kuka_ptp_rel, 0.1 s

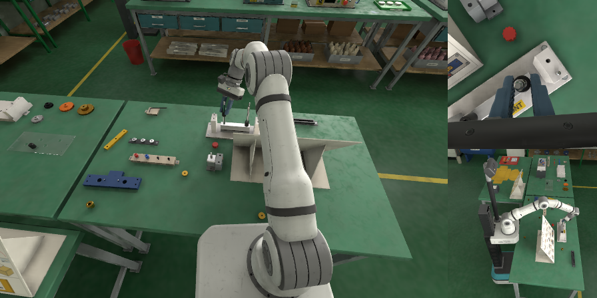R joints -5 57 62 19 81 36, 675 121 145, -36 29 -89, 62 79 1, 19. Torso joints 591. Base. Head -2 53. Camera -2 147 764, 60 -2 -80, -4 -100 0

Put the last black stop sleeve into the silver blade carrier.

PTP_REL {A1 0.01, A2 1.11, A3 -0.11, A4 0.06, A5 -0.95, A6 -0.35}
GRIP(0.0)
